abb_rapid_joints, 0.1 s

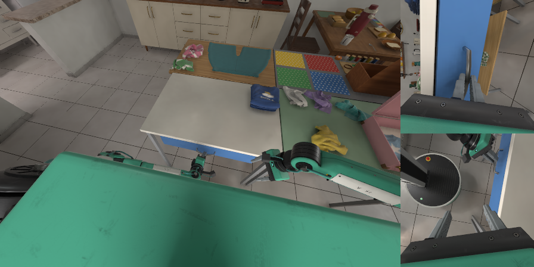R joints 49 67 -80 137 -114 62 139, 342 -193 923, 1 37 -93, 94 31 13, 70. L joints 25 29 -93 98 -43 -68 13, 449 56 719, 87 -14 -46, -46 5 -89, 11. Torso joints 728. Base. Head 12 58. Camera 121 13 1504, 52 11 -85, 21 -98 0
T_ROB_R: MoveAbsJ [48.9,66.9,-80.4,137.3,-114.4,62.0,139.1], vmax, fine, tool0;
T_ROB_R: g_MoveTo 69.5;
T_ROB_L: MoveAbsJ [24.8,28.6,-93.1,97.9,-42.6,-67.9,13.2], vmax, fine, tool0;
T_ROB_L: g_MoveTo 11.5;
Set_torso [727.8];
Set_base [0.0,0.0,0.0];
Set_head [11.9,58.0];

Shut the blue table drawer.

T_ROB_L: MoveAbsJ [25.2,28.5,-93.0,97.5,-42.6,-67.4,13.0], vmax, fine, tool0;
T_ROB_L: g_MoveTo 0.0;
Set_base [0.2,-0.1,0.0];
